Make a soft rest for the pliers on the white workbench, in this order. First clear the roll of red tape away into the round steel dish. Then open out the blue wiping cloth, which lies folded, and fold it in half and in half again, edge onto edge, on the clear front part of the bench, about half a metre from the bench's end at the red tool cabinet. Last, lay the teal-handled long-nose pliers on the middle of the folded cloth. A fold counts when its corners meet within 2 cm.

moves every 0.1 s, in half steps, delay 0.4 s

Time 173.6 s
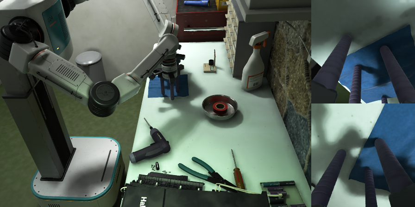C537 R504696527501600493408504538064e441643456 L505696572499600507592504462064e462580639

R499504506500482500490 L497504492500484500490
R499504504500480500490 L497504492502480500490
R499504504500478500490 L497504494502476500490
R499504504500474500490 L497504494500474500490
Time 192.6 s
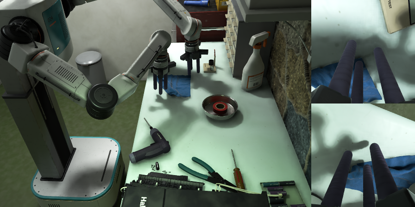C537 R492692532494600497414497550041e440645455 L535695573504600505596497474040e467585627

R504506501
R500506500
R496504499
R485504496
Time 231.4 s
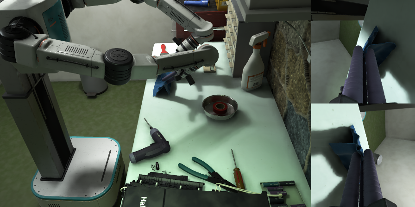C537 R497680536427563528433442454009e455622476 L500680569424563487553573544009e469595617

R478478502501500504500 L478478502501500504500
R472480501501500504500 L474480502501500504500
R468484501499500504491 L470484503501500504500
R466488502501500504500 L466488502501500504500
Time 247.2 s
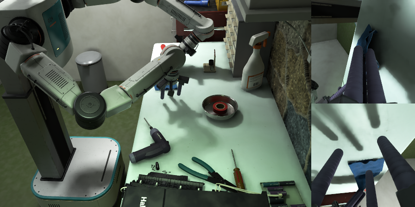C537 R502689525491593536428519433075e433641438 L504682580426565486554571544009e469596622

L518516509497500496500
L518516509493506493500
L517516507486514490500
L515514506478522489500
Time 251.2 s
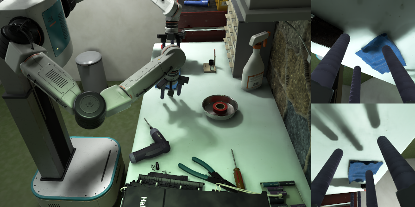C537 R502689525491593536428519433075e433641438 L507684598495597476576488436070e440585674

R498488511493490497500 L500500490508500501500
R498478523485478494497 L503504479518498501477e538486459
R495478533478470491500 L507508470526498500500e551482441
R488488538474466490494 L507510466530500499488
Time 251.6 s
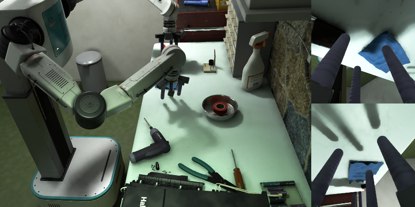C537 R502690525491593536428519433075e433641439 L506684599496597476575487435070e440585674

R481496544472464488500 L507508466530500499500
R477500544472464488497 L505510471528498499500
R477506542474464488500 L503518479518498499500
R478510540474466490500 L500524490
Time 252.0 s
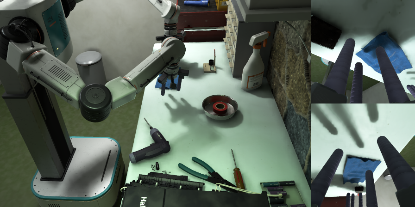C537 R501686531490597523442513420070e442632446 L508686594496599491576497435042e449581662

R483520529483476493500 L498524498
R490528516 L498518500
R496528503 L498514498500500500500
R499522496 L497510496
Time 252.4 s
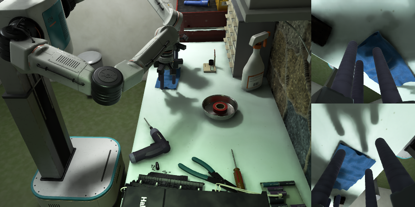C537 R497688540495600500467498406066e450624458 L509690588496600507576508436036e457579650

R498518498 L498510498
R498514500 L498510500e504518499
R498508500 L498506500
L498502498
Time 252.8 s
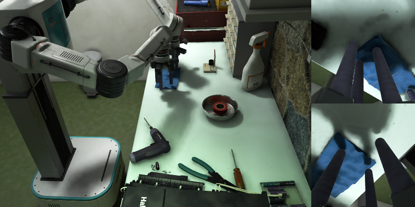C537 R495693544498600494474493404066e451626461 L509694589496600507576508436036e457580649

L498502498
hold
R498502498500500502492 L498502500500500500496
R500502500 L498502498
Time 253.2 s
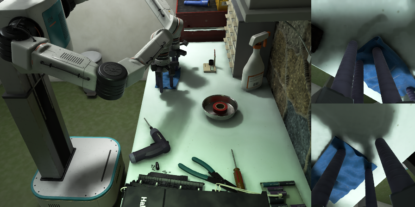C537 R496696544498600494474494404066e450627461 L509696588496600507576508436036e458582650

R504502499500500502484 L500502498499502496490
R506502501501500504500 L502504498
R506502501501500504492 L502502498502500498496
R506502499 L503502495
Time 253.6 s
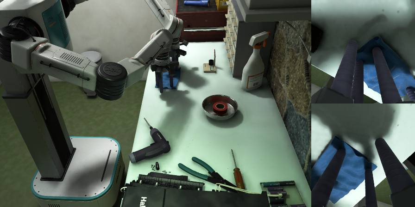C537 R496696544498600494474494404058e450627461 L509696588496600507576507436033e458582650

R506502499501500504494 L501502496
R508502499
R506502499 L500502498
hold
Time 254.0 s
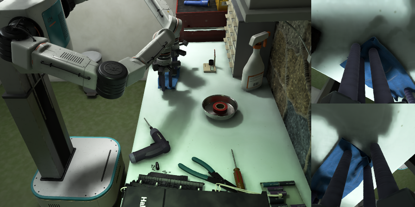C537 R497696544496600495474494404042e451627462 L510696588499600507576505435021e458582649

hold
R500502498501500506500 L498502500500500500500
R498500498502500510500 L496502501500500498513
R498500498502502514500 L492502503499500496500
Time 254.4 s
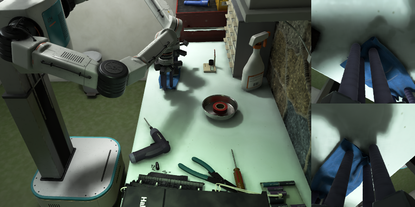C537 R499696545495600495474494404036e451627464 L510696587499600507576505435021e458582649

R498500498505502515500 L489502506500500498523
R498500498504500512500 L489502508
R498500498502500510497 L489502506500500500512
R498502500502500510500 L487502508
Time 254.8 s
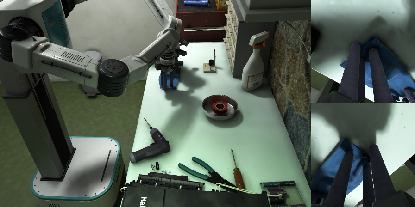C537 R499695545489599496474494404036e452626465 L510696588501600506576504435024e457582650

R500502500501500508500 L487502508500500500509
L489502508
L489504508502500500507
L491504508502500498500
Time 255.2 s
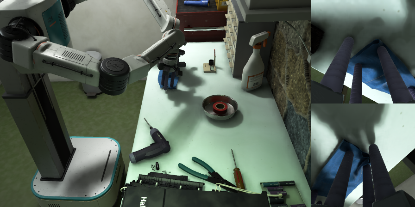C537 R499695545482598498474494404033e452626467 L508696589501600506576503435054e456581652

L491504506
hold
hold
hold
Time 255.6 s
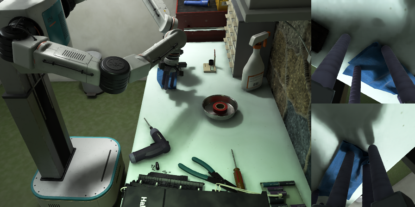C537 R499695545480598499474493404033e453625467 L507696591502600506576502436069e455581654

L496492501502500500500
L494480501502498500500
L486476500500496500500
L476482502500494500500e492494512
L470492503e492502513
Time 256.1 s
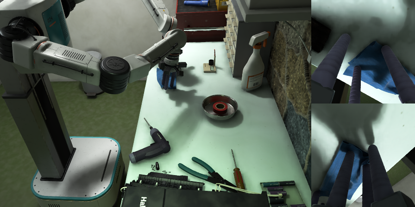C537 R499695545480598499474493404033e453625468 L506695591501600506577503436069e454580655

L470502503502496500500
L478510502
L490516500
L498518498
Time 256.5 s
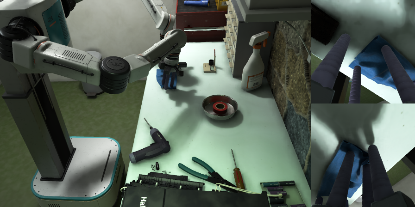C537 R499695545480598499474493404033e453625468 L502692592501600506579503438069e452578657

L500514498
hold
hold
hold
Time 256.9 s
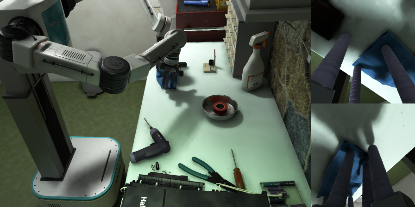C537 R499695545480598499474493404033e453625467 L499695592501600507579503439069e452579657

L498504500500500500490
L502504498500500498490
L503504495500500498490
L505504493
L505502495502500500490
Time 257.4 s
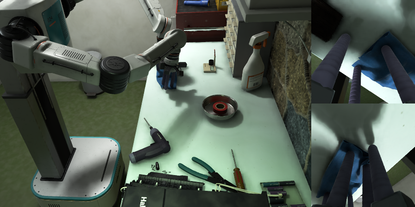C537 R499695545480598499474493404033e453625468 L499696592501600506579503439069e452579657

L505502495502500500490
L505502493500500500490
hold
L500502498500500500497
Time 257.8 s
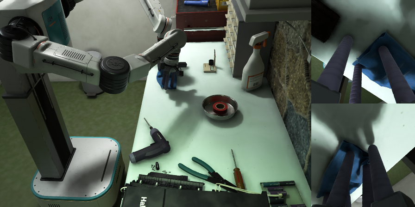C537 R499695545480598499474493404033e453625468 L500696591501600506579503439059e453579656

hold
hold
L498502500503500506500
L496500501504500512500
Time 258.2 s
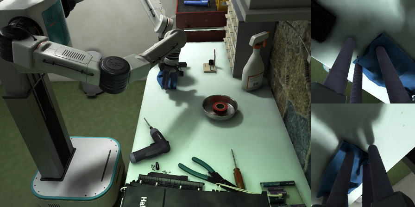C537 R499695545480598499474493404033e453625468 L501696590501600506580503439046e454580655

L496498501503500516500
L496498499503500518500
L496498501503498516500
L496498501503498516497
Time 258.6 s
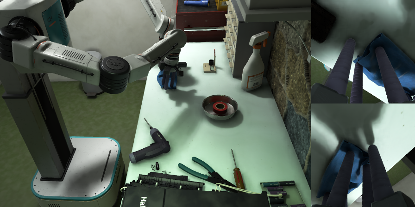C537 R499695545480598499474493404033e453625468 L501696590497600507579506439046e455579654

L498500498503500516500
L499500496503500516500
L498500498502500512500
hold
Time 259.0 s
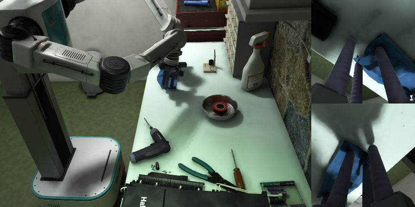C537 R499695545480598499474493404033e453625468 L501695591486599508579516440046e457580650

hold
L500502500500500500506
L502502502500500500511
L504502501502502498500
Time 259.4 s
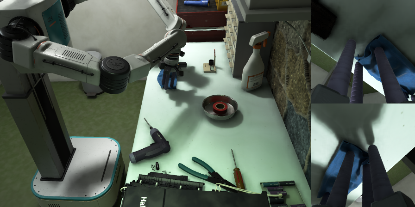C537 R499695545480598499474493404033e453625468 L502694590478597509577523441043e459581647

L504502501501502496515
L504504501499500496500
L505504503499500496506e499512506
L505504503501500494500
L503504504501500494505
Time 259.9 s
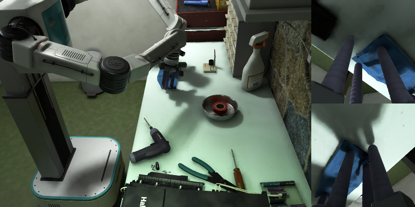C537 R499695545480598499474493404033e453625468 L503694590480598509577521440057e458581648

L505504503501500494500
L504504501
L502504502502500498500
hold
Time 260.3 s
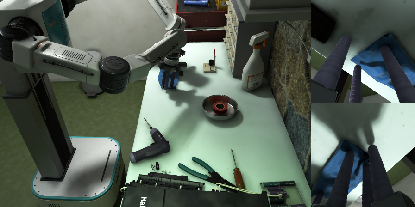C537 R499695545480598499474493404033e453625468 L504694591485598508578517440068e457581650

hold
hold
hold
hold
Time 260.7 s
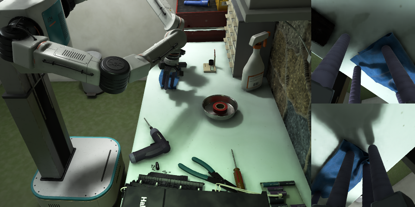C537 R499695545480598499474493404033e453625468 L505694591488599508578515440069e457581650

hold
L496488501499504494500
L494476499498506488469
L485482492497508484500
L474496488499510484467
L478510491500506488500
L489518496
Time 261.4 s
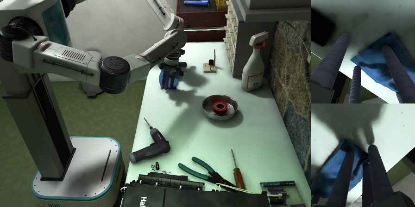C537 R500695545480598499474493404032e453625467 L505693591491599507578511438070e455579653

L496520499e506520499
L500516498500500498500
L500508498
L498504498500500500493
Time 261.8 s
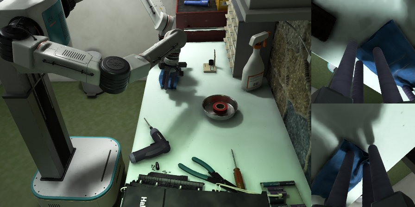C537 R499695545480598499474493404033e453625468 L501693590502600507575503434037e454578655

L500504498
L501504496500500500490
L503504493500500500492
L503502493
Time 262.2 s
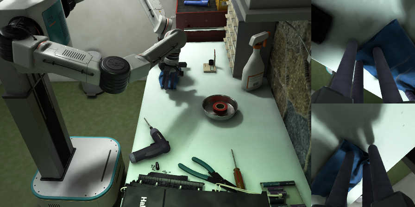C537 R499695545480598499474493404033e453625468 L501696590502600506575502434037e454580655

hold
hold
hold
R500504498500500502494 L500502498501500504497
